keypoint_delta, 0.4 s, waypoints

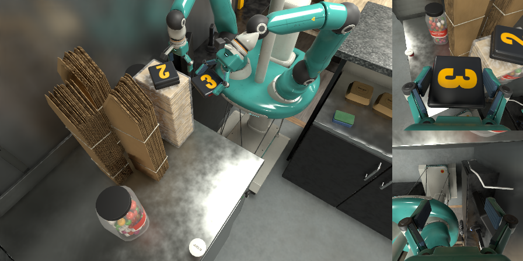R -98 857 905, 0 100 0, -81 0 58, 96. L 12 656 607, -69 58 -43, -53 0 85, 89. Camera 1049, -3 84 54, 100 3 0

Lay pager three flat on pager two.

R500500500 L451463554505501523469501527
